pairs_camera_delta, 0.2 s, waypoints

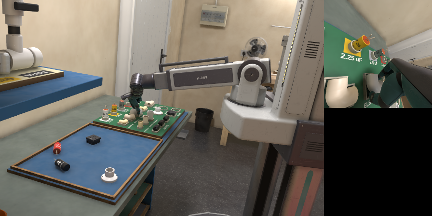R -141 13 1522, 21 85 49, -46 -36 81, 16, tips 15 20 122, 15 69 123, 7 33 70, -8 29 65, -17 31 57. Base. Camera 1337, 11 -95 -30

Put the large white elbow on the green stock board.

position x=+0 y=-1 z=+0 rotation rx=-0.1 ry=+0.5 rz=+0.1 grip=+8 thumb thumb_x=+0 thumb_y=-6 thumb_z=+0 index index_x=+0 index_y=+8 index_z=+0 middle middle_x=+0 middle_y=+1 middle_z=+3 ring ring_x=+0 ring_y=+0 ring_z=+2 little little_x=+0 little_y=+1 little_z=+2 | base forward=+0 left=+0 turn_left=+0.0
